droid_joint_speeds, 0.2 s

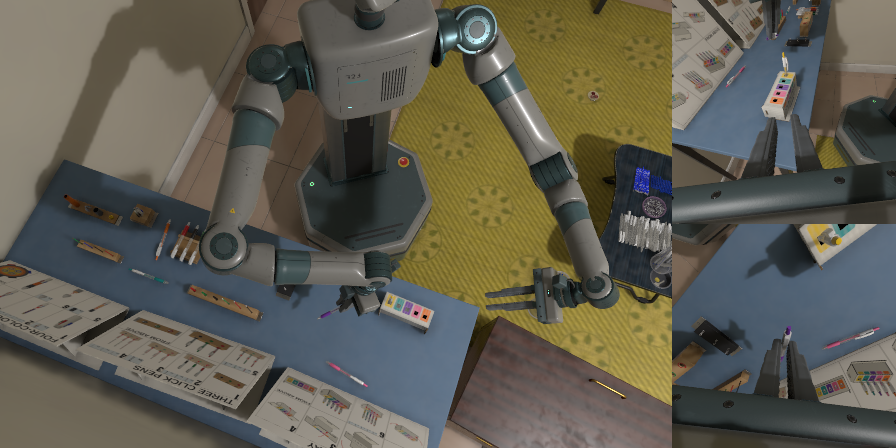R joints 87 30 -104 107 -105 95 -20, 576 -213 137, 6 -33 -94, 99 14 1, 9. L joints 49 26 -25 65 94 -103 99, 667 161 177, -21 -79 -58, -97 26 0, 20. Torso joints 761. Base. Camera 847 -242 1552, -33 4 -94, 23 97 -4

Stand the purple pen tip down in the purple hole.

[-0.09, 0.09, 0.40, 0.02, 0.32, -0.19, 1.11, 1.00, 0.00, 0.00, 0.00, 0.01, 0.00, 0.00, 0.00, 0.84, 0.000, 0.000, 0.000, 0.00]
